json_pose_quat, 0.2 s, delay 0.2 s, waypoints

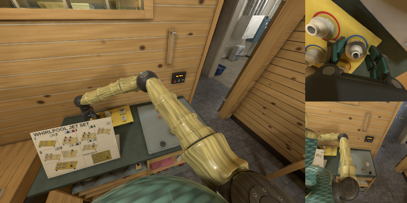R 790 216 85, 0 0 -100, -28 96 0, 67. Base. Head -22 40. Camera 129 -31 753, 71 -28 -64, -37 -93 0
{"arm": {"position": [0.790, 0.216, 0.085], "rotation": [0.000, 0.142, -0.990, 0.001], "gripper": 0.067}, "base": [0.000, 0.000, 0.000], "head": [-0.379, 0.698]}

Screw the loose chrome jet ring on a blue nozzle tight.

{"arm": {"rotation": [0.000, 0.140, -0.990, 0.001], "gripper": 0.050}, "head": [-0.376, 0.698]}
